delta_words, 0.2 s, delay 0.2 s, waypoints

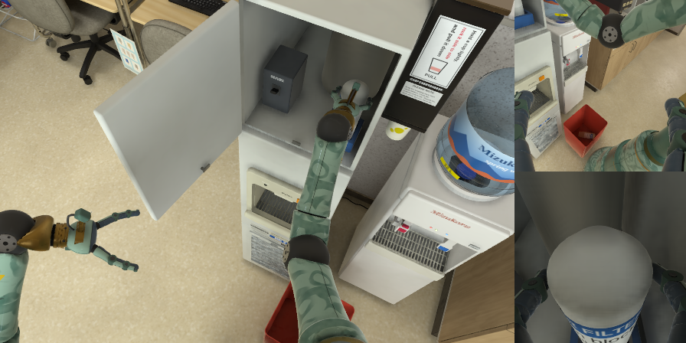R 236 665 587, 42 34 84, 89 0 -45, 61, tips 0 -37 96, 0 35 97. L -189 601 215, 91 40 10, 15 -11 -98, 83, tips 0 50 96, 0 -49 97. Camera 2021, 2 87 50, 100 -2 0

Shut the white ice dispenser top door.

R near 1 ccw 1 open 18t500490500i500509500 L right 0
